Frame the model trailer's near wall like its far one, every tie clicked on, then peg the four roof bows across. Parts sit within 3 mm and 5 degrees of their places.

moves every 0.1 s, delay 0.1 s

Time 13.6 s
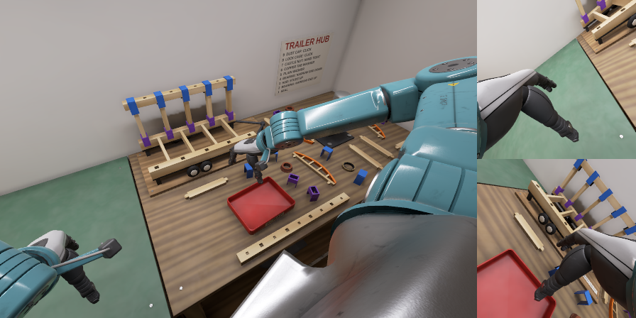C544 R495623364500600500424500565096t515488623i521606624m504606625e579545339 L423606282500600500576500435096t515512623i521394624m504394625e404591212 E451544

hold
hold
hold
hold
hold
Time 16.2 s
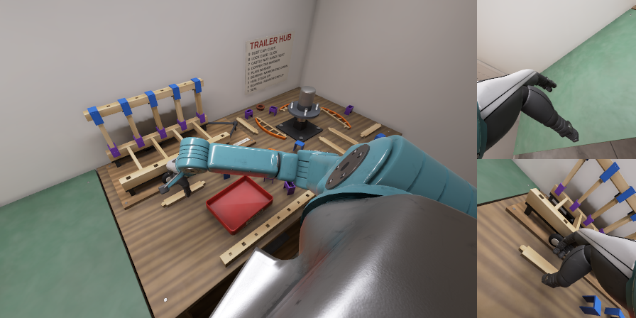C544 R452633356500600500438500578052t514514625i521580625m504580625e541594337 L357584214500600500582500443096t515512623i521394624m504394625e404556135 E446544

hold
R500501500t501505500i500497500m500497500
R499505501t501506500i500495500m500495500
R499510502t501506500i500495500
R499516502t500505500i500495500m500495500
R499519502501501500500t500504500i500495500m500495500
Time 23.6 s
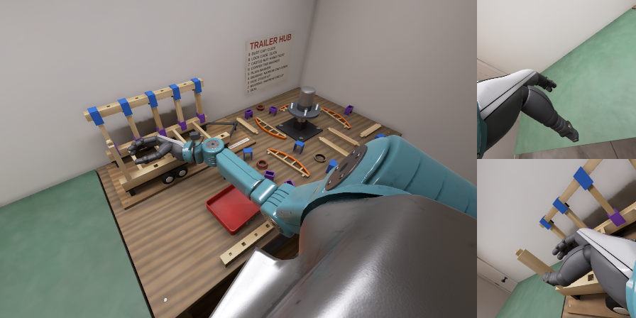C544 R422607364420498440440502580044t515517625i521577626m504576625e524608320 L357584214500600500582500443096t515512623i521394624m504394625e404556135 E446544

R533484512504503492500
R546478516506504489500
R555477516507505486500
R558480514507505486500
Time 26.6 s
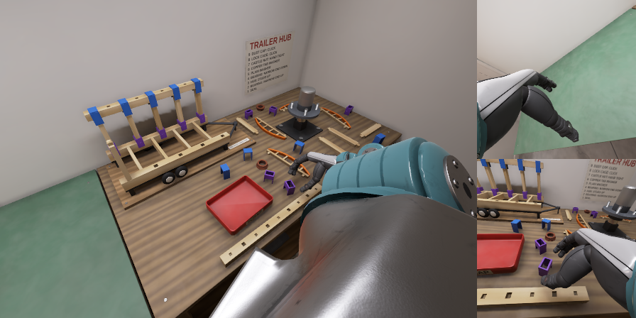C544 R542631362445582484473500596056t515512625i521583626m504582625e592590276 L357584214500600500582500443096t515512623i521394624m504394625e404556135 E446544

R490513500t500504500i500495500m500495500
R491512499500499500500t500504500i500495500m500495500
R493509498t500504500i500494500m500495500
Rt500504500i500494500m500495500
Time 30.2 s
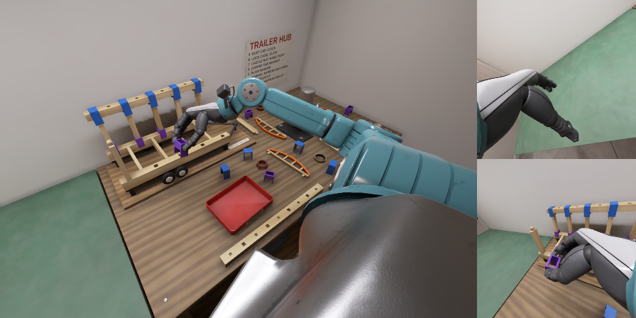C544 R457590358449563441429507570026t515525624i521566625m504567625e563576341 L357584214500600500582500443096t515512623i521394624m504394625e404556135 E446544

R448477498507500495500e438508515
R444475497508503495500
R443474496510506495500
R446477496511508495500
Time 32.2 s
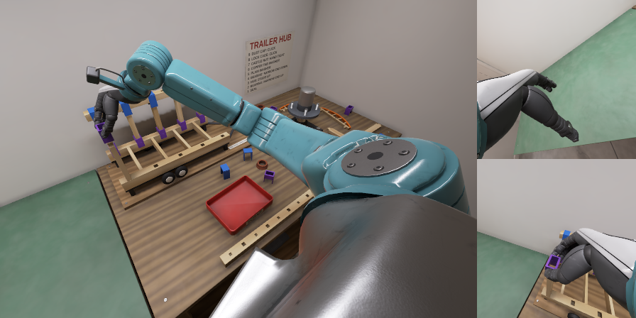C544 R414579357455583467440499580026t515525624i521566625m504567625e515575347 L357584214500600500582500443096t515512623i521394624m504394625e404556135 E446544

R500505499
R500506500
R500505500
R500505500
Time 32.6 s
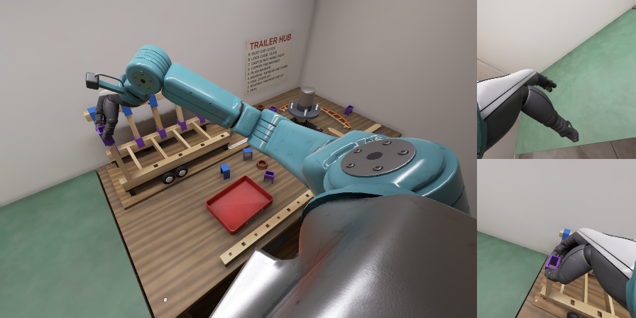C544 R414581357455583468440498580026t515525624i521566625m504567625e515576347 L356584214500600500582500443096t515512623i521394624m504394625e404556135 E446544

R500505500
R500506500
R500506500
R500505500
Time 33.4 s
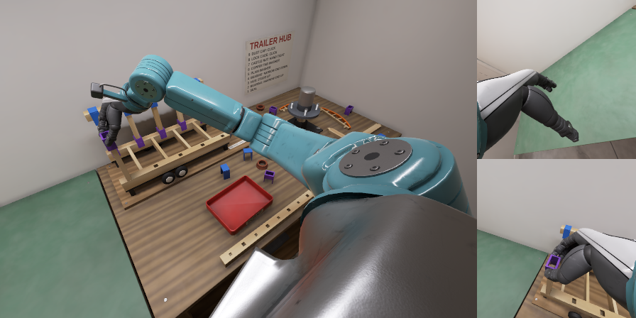C544 R414585357455583468440498580026t515525624i521566625m504567625e516578346 L357584214500600500582500443096t515512623i521394624m504394625e404556135 E446544

hold
R500503500
R500508500
R500515500
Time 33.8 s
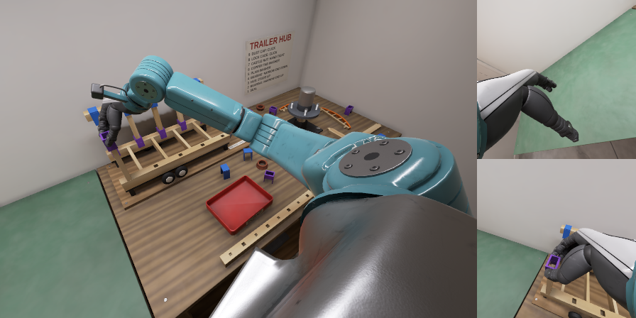C544 R414586357455583468440498580026t515525624i521566625m505567625e517579346 L357584214500600500582500443096t515512623i521394624m504394625e404556135 E446544

R500522500
R500533500
R500541500
R500545500
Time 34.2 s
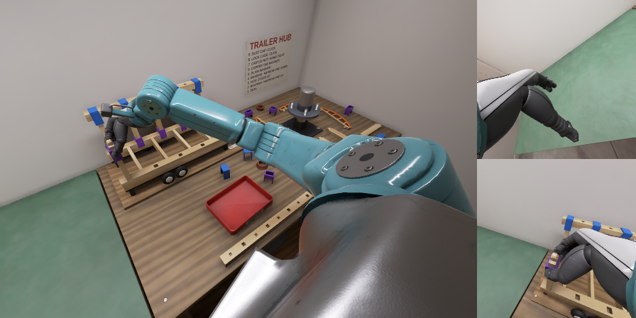C544 R414599357455583468440498580026t515525624i521566625m505567625e519584343 L357584214500600500582500443096t515512623i521394624m504394625e404556135 E446544

R500544500
R500538500
R500530500
R500521500
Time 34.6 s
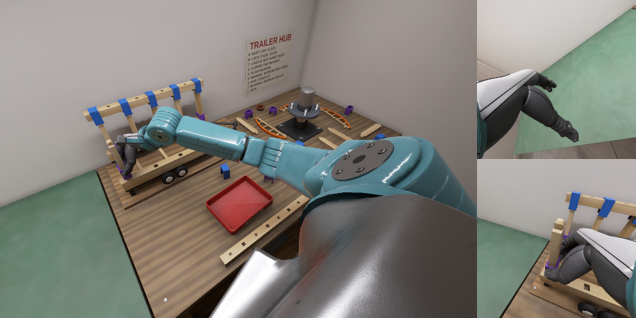C544 R414614357455583468440498580026t515525624i521566625m505567625e521589340 L357584214500600500582500443096t515512623i521394624m504394625e404556135 E446544

R500513500
R500507500
hold
hold
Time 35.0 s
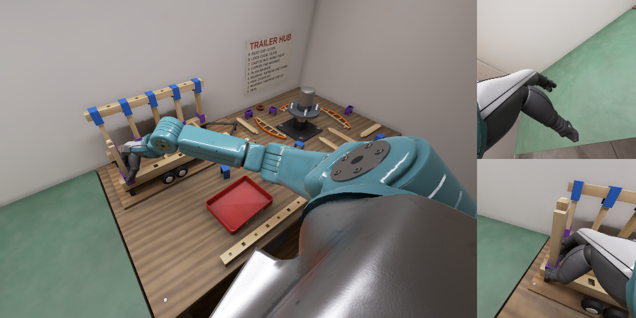C544 R414619356455583468440498580026t515525624i521566625m505567625e522591339 L357584214500600500582500443096t515512623i521394624m504394625e404556135 E446544

Rt503519495
R500500500t504525492i499483494m500491496
R500502500t505540483i498473489m500486494
R500504500500501499500t506549474i498466484m500482492
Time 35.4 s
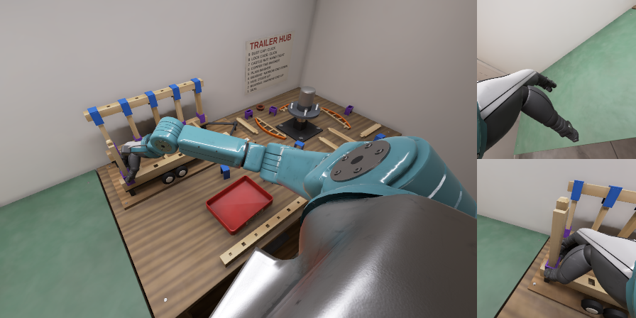C544 R414620356455583468440498580026t516525624i521566625m504566624e522591339 L357584214500600500582500443096t515512623i521394624m504394625e404556135 E446544

R500506500t507549473
R501509501t508550473i504466484e501500501
R500508501t506549473
R500510500
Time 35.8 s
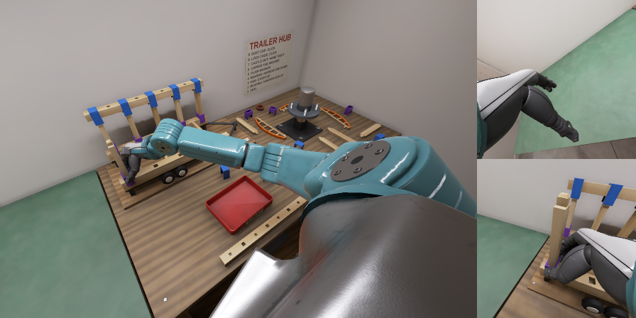C544 R414620357455583468440498580024t517526624i520565625m504565624e521591339 L356584214500600500582500443096t515512623i521394624m504394625e403556135 E446544

R500513500
R500515500
R500517500
R500519500
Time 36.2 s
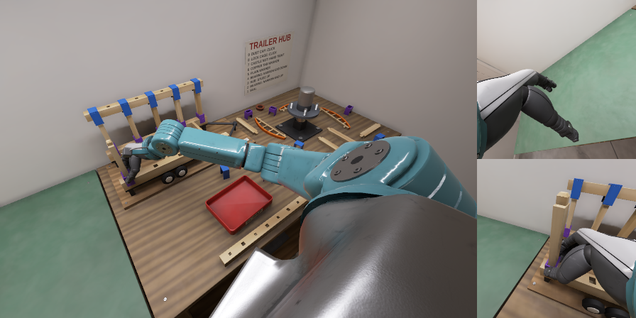C544 R413621357454583469440497580024t518526624i520565625m504565624e521591339 L356584214500600500582500443096t515512623i521394624m504394625e403556136 E446544

R500522500
R500524500
R499526500
R499527500499501497500
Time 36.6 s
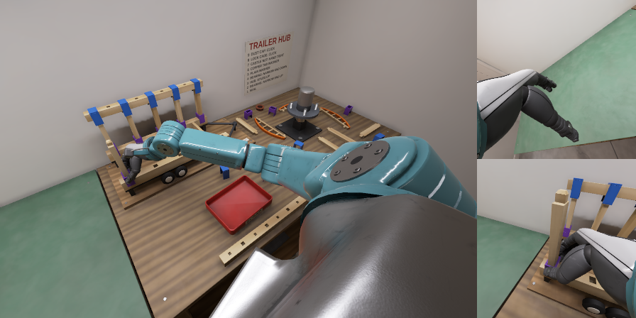C544 R413621358453582469440496580024t518526624i520565625m504565624e521592339 L356584214500600500582500443096t515512623i521394624m504394625e403557136 E446544

R498502502500500499500
R498502502500500499500
hold
Rt505551472m501486494
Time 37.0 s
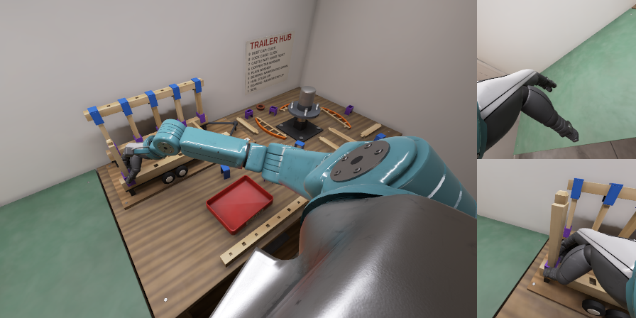C544 R414621357453582468440496580024t518525624i520564625m504564624e522591339 L357584214500600500582500443096t515512623i521394624m504394625e403556135 E446544

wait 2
R499503501t502532489i500481493m500492497 L499501501
R498502501t500503500i500498500m500499500
Rt500499500i500501500m500501500
Rt500499500i500502500m500502500
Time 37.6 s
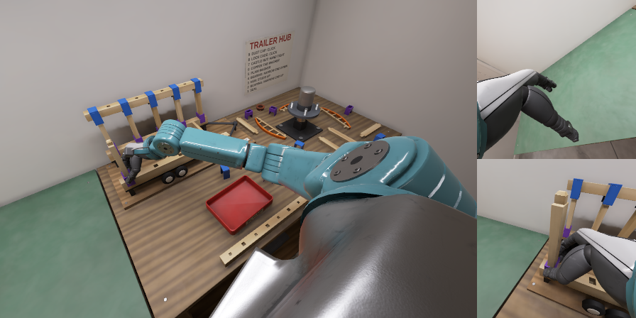C544 R414621357453582468440497580027t518522625i520564625m504564624e522591339 L356584214500600500582500443096t515512623i521394624m504394625e403556135 E446544

R499502500t500500499i500502500m500502500
R500500501t500499499i500503500m500503500
R504493503t499495499i500508500m500508500
R508485506t498490500i500512500m500513501
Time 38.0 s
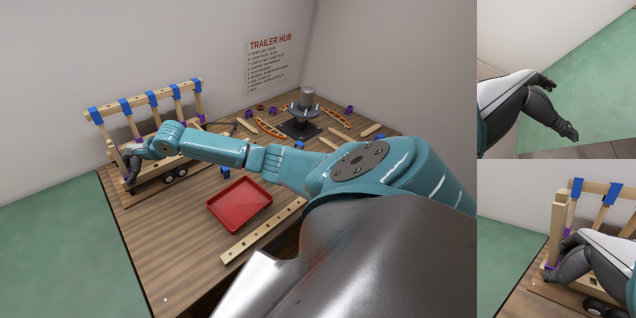C544 R414621357453583468440497580033t518520624i520568625m504567624e523591339 L357584214500600500582500443096t515512623i521394624m504394625e404556135 E446544

R511481507t498493500m500510501
R510483507t498497500i501506500
R506489504t499501500m500502500
hold
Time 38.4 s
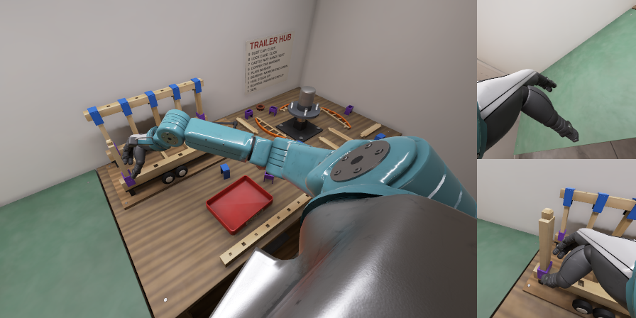C544 R418614360453582469440496580051t516513624i521579625m504579625e526588341 L357584214500600500582500443096t515512623i521394624m504394625e404556135 E446544

hold
hold
R509500500500504498500t500499500i500501500m500501500
R520500500500509497500
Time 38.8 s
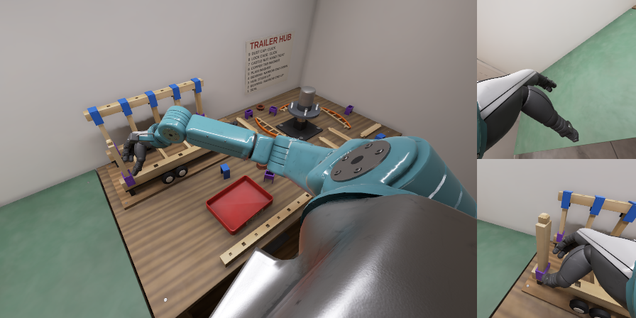C544 R418613360453583469441497580050t516514624i521579625m504579625e526588341 L357584214500600500582500443096t515512623i521394624m504394625e404556135 E446544

R537499499500516494500
R552499498499522491500
R560499499500527490500
R563499499500528489500e532491501
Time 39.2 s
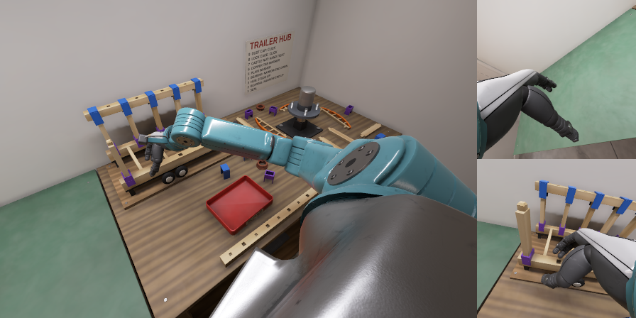C544 R439613360455588483469502595052t515513624i521580625m504580625e540588341 L357584214500600500582500443096t515512623i521394624m504394625e404556135 E446544

R564499501500527489500
R564500503500525490500
R563502507501521492500
R563503510501518493500
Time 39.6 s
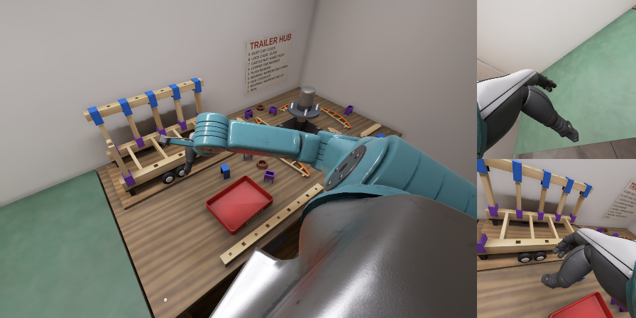C544 R466613363463593499505503600052t515513624i521580625m504580625e555582341 L357584214500600500582500443096t515512623i521394624m504394625e404556135 E446544

R561504512501516494500e541461501
R557504512502514495500
R546502510502511495500e527447504
R533502507501508496500e515456504
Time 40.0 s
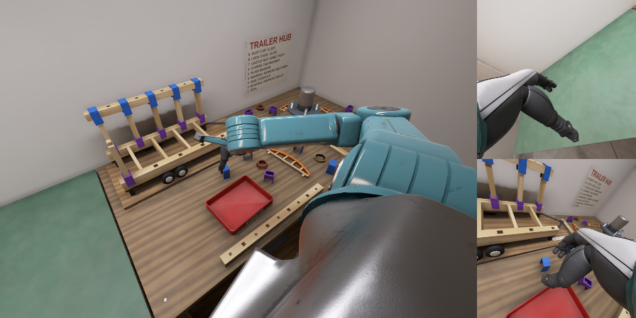C544 R490614368471595508525499597052t515513624i521580625m504580625e570563342 L356584214500600500582500443096t515512623i521394624m504394625e403556135 E446544

R525502505500507497500e512482497
R523502504500506498500e516510486
R525501505501506498500e518523480
R535502509501508497500e522526473
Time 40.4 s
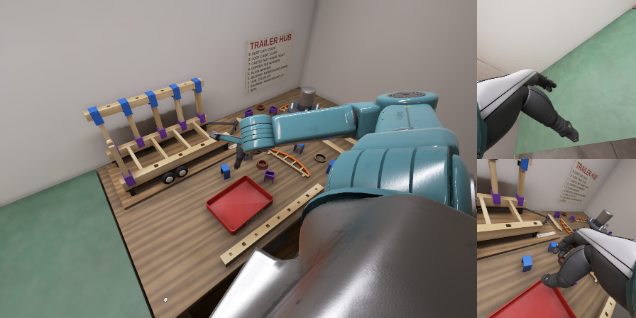C544 R499615370474596511533498594052t515513624i521580625m504580625e575560340 L356584214500600500582500443096t515512623i521394624m504394625e404557135 E446544

R549504513501511496500e527527463
R558505518502513496500e529521459
R560506522501512497500e525514461
R559506525500511497500e520509466
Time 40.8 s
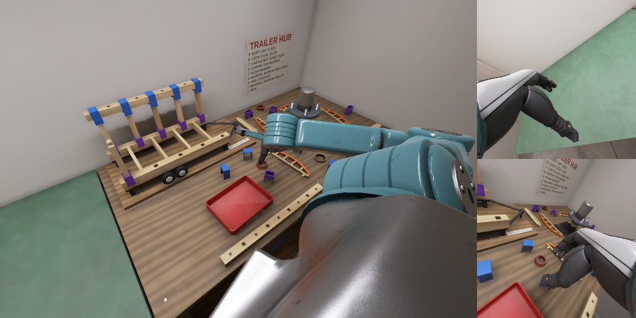C544 R520616376480597516547495588052t515513624i521580625m504580625e586571326 L356584214500600500582500443096t515512623i521394624m504394625e403556135 E446544

R558506526500511497500e516505472
R558506526500511498500e509512474
R558506526500511498500e504514479
R557507526499511497500e502508488
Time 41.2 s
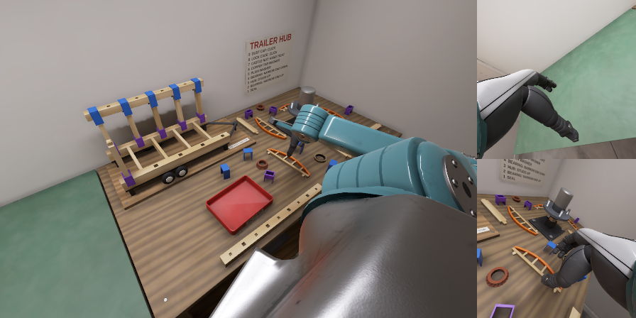C544 R549619389487598518562494578052t515513624i521580625m504580625e593576310 L357584214500600500582500443096t515512623i521394624m504394625e404556135 E446544

R556507527498510497500e502498498
R555508531496510497500e499493509
R553508534494511496500e494490522
R550508536491511496500e488487532
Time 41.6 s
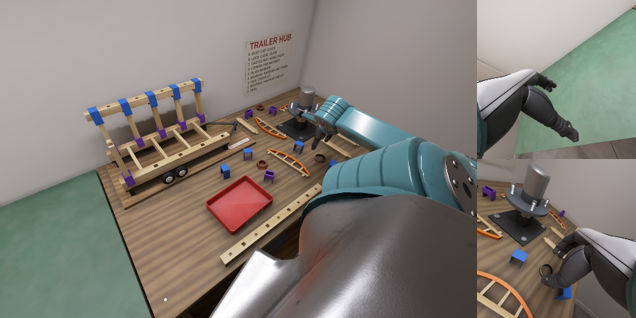C544 R570623400493599514572495570052t515513624i521580625m504580625e593575311 L356584214500600500582500443096t515512623i521394624m504394625e404556135 E446544

R547510537490511496500e483483539
R538513531492509496500
R526518521494506497500
R514518512497503498500
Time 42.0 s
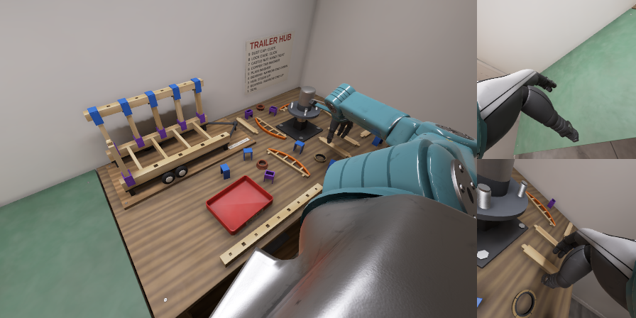C544 R589629414499600500581501558052t515513624i521580625m504580625e585569328 L357584214500600500582500443096t515512623i521394624m504394625e404556135 E446544

R505514505
R500508501
R499503500
hold
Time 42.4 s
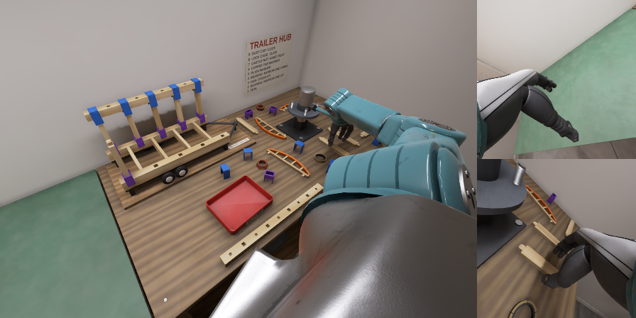C544 R591633415500600500582500558052t515513624i521580625m504580625e583569330 L357584214500600500582500443096t515512623i521394624m504394625e404556135 E446544

hold
hold
R500505501t500504500i500497500m500497500
R501509501t500505500i500495500m500495500
R500514502501499500500t500505500i500495500m500495500
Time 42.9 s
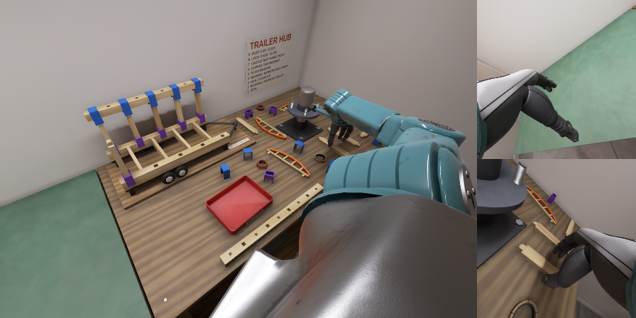C544 R591634415500600500582500558051t515514624i521580625m504580625e583569330 L357584214500600500582500443096t515512623i521394624m504394625e404556135 E446544

R500517501t500504500i500495500m500495500
R500515500t500504500i500495500m500495500
R501511500i500495500m500495500
R500506500t499503500i500495500m500495500
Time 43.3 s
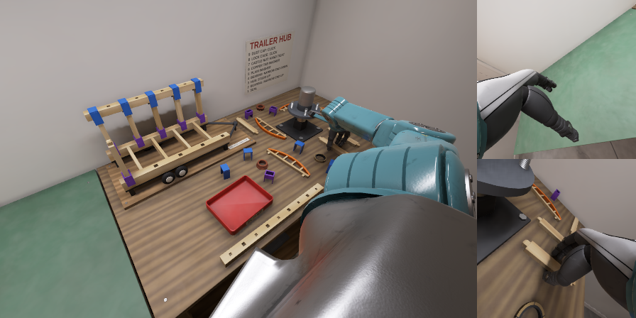C544 R591640415500600500581500558037t516520624i521572625m504572625e581572331 L357584214500600500582500443096t515512623i521394624m504394625e404556135 E446544

R500502500t499503500i500495500m500495500
Rt500504500i500495500m500495500
Rt500504500i500495500m500495500
Rt500505500i500494500m500495500
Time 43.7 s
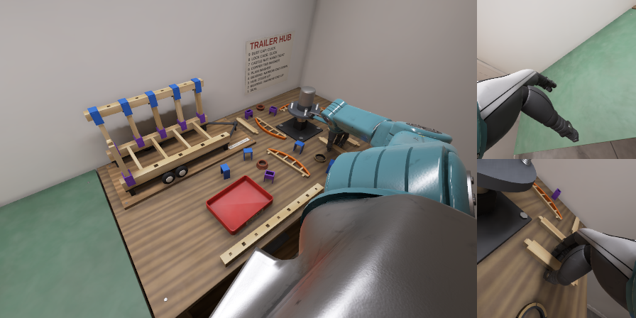C544 R591641416500600501581500558031t515521624i521568626m504567625e580572331 L357584214500600500582500443096t515512623i521394624m504394625e404556135 E446544

Rt500505500i500494500m500495500
Rt500505500i500493500m500495500
Rt500499500i500493500m500499500
Rt500502499i500497499m500499499
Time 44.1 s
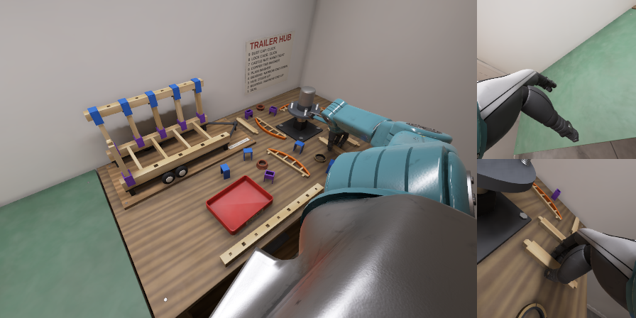C544 R591641416500600501581499558023t515525625i521563626m504562626e580572331 L357584214500600500582500443096t515512623i521394624m504394625e404556135 E446544

Rt501510498i499493497m500497498
Rt502519496i499490496m500494498
Rt502523493i499486494m500493497
R500502499i499486495
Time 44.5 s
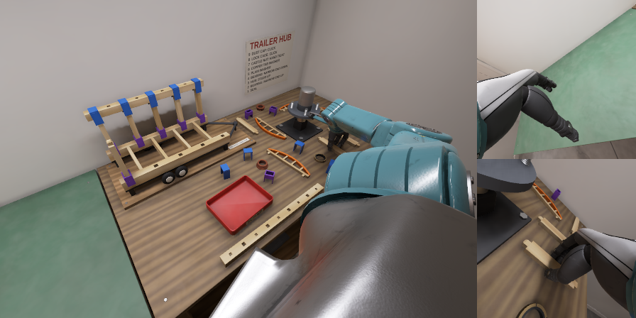C544 R591641416500600501581499558020t515526624i521561626m504561625e580572331 L357584214500600500582500443096t515512623i521394624m504394625e404556135 E446544

R500496499t502522493m501492497
R500488499
R496475498500499502500
R489466494500497504500
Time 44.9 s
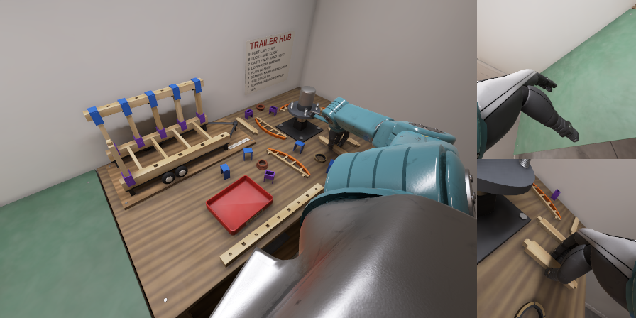C544 R591638415500600500581500559019t515527624i521561625m504561625e583570329 L357584214500600500582500443096t515512623i521394624m504394625e404556135 E446544

R477465485501493509500
R465468477502490514500e521504470
R457472471503488517500e519509467
R452474469503486519500e514512469
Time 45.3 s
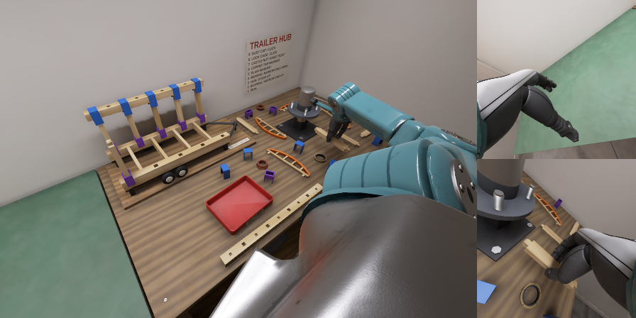C544 R579623408484599502573510567019t515527624i521561625m504561625e591572318 L356584214500600500582500443096t515512623i521394624m504394625e404557135 E446544

R449477470502485520500
R446478472502485520500
R444481474502485521500
R442483477502485521500
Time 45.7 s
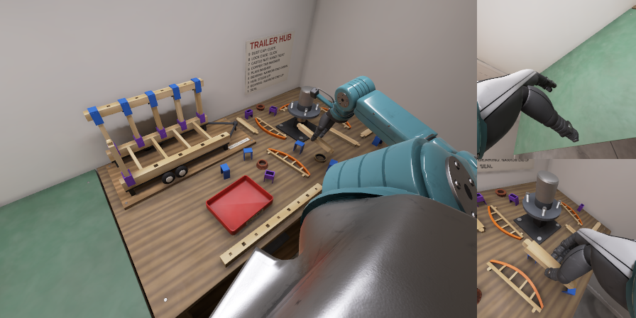C544 R556613395458591500552525581019t515527624i521561625m504561625e593578308 L357584214500600500582500443096t515512623i521394624m504394625e404556135 E446544

R440484478502485521500e495514492
R440485478503485521500e494513494
R440486479503485521500
R438487482502486521500
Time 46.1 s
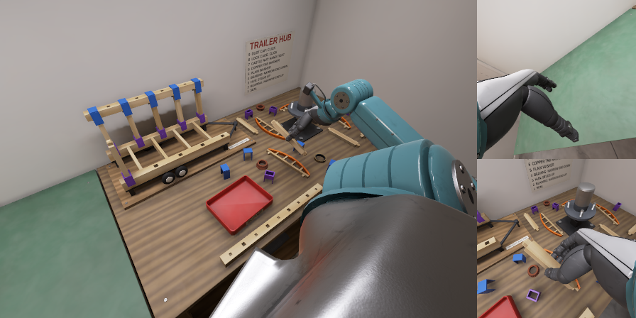C544 R534607387437577493529532590019t515527624i521561625m504561625e591583306 L356584214500600500582500443096t515512623i521394624m504394625e404556135 E446544

R436489485502486520500
R436492488503486520500
R435493490503486520500
R434494490502486520500
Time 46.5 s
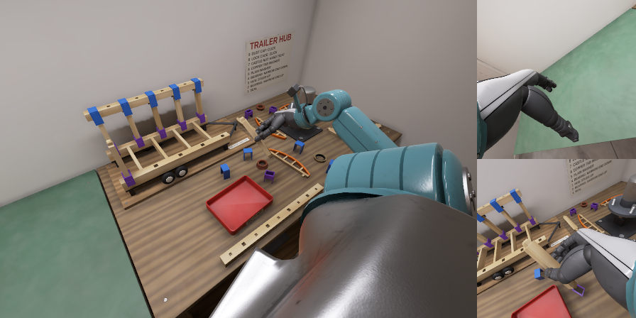C544 R504601379419554479496532595019t515527624i521561625m504561625e583592309 L357584214500600500582500443096t515512623i521394624m504394625e404556135 E446544

R434495491502486520500
R434495492503486520500
R433496493503487519500
R432498495503487518500
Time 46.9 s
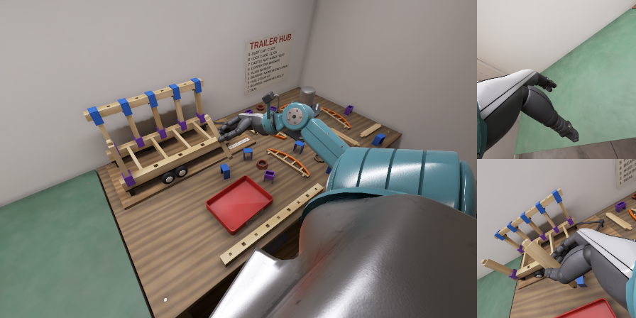C544 R479598374413534464472525593019t515527624i521561625m504561625e573597315 L357584214500600500582500443096t515512623i521394624m504394625e404556135 E446544

R432500498502487518500
R432502500502488518500
R434503500503489517500
R439505500503489515500
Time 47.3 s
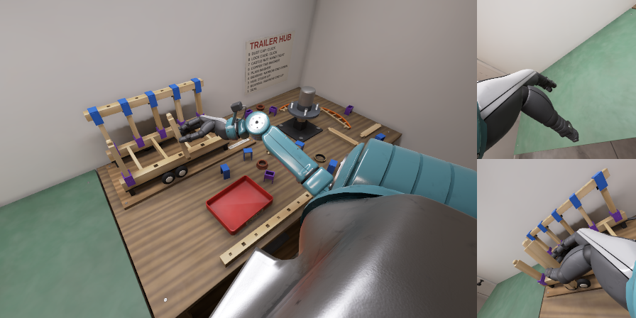C544 R448597372416510447448510585019t515527624i521561625m504561625e543606322 L357584214500600500582500443096t515512623i521394624m504394625e404556135 E446544

R455510499502492511500
R473514499501496506500
R488514499500499503500
R496510500500500501500
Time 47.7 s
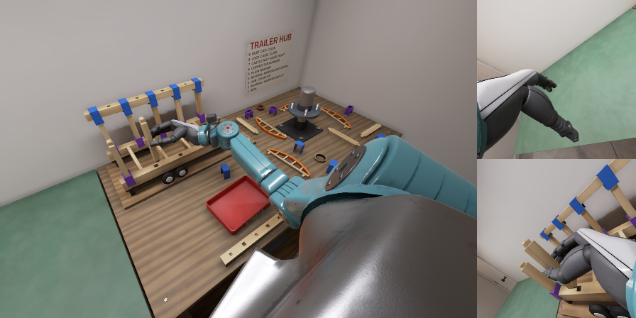C544 R433600371421501439439500579019t515527624i521561625m504561625e528606323 L357584214500600500582500443096t515512623i521394624m504394625e404556135 E446544

R500506500
R500502500
hold
hold
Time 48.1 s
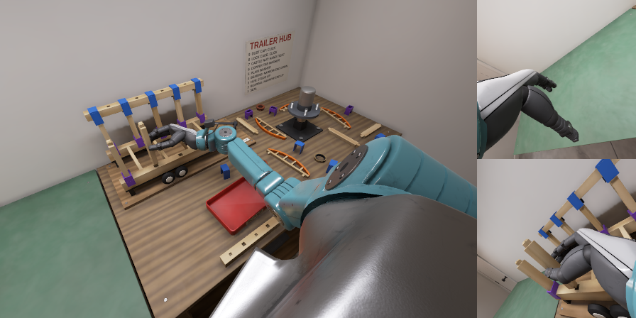C544 R432603371421500439439500579019t515527624i521561625m504561625e526607323 L357584214500600500582500443096t515512623i521394624m504394625e404556135 E446544

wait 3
R500501500501499500500
R500502499503499500500
R500503499
R500504499
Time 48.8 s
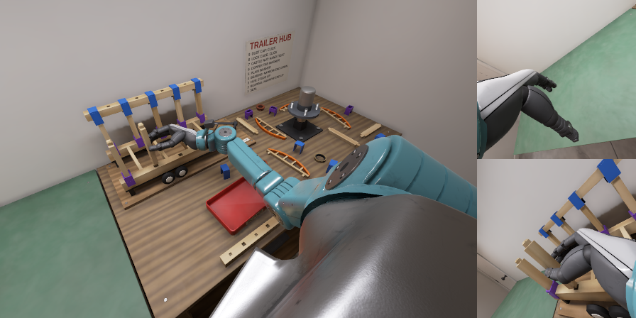C544 R432603371421501438438498578019t515527624i521561625m504561625e525606323 L357584214500600500582500443096t515512623i521394624m504394625e404556135 E446544

R500504500
R500505500
R500505500
R500504500
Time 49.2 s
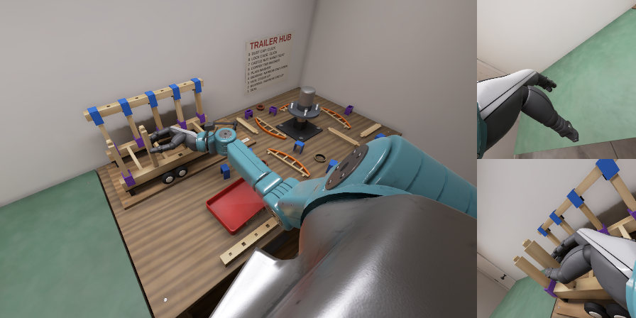C544 R432605371422501438438498578019t515527624i521561625m504561625e525607323 L357584214500600500582500443096t515512623i521394624m504394625e404556135 E446544

R500504500
R500505500
hold
R500502500
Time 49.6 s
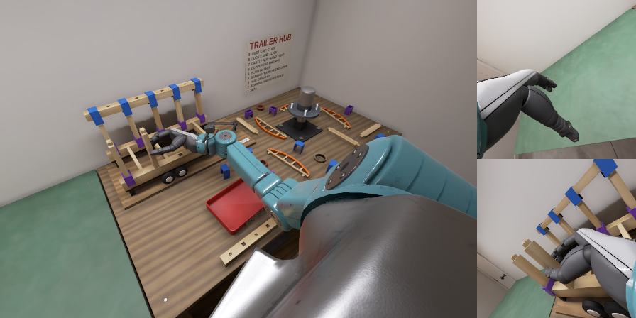C544 R431607371422501438438497578019t515527624i521561625m505561625e524607322 L356584214500600500582500443096t515512623i521394624m504394625e404556135 E446544

Rt501521494i500486495
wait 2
R500501500t500511497i499493498m500496498
R500500500501500500500t500501500i499500500m499500500
Rt500499500i499501500m500501500
Rt500499500i500502500m500502500
Rt500498500i500502500m501502500
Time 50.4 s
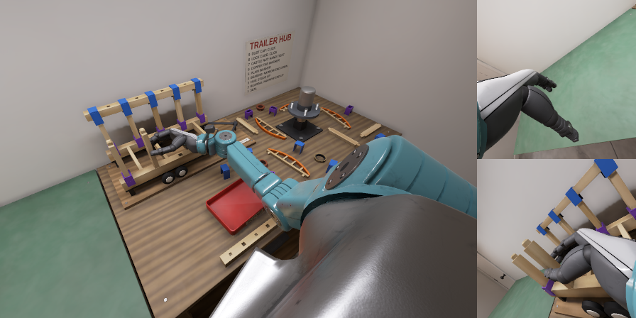C544 R431607371422502438438497578023t516524624i521563626m504563626e524607322 L357584214500600500582500443096t515512623i521394624m504394625e404556135 E446544

R501500501t500498500i500503500m500503500
R507500506t500493500i500510500m500510500
R514499511t500492500i500512500m500512500
R518499514t500495500m500510500
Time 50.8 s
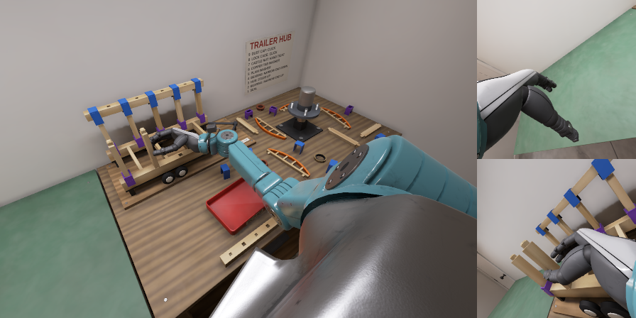C544 R434607373421502438438497578038t515519624i521572626m505572626e525606323 L357584214500600500582500443096t515512623i521394624m504394625e404556135 E446544

R517500513
R510499508
R503500503
R500500500
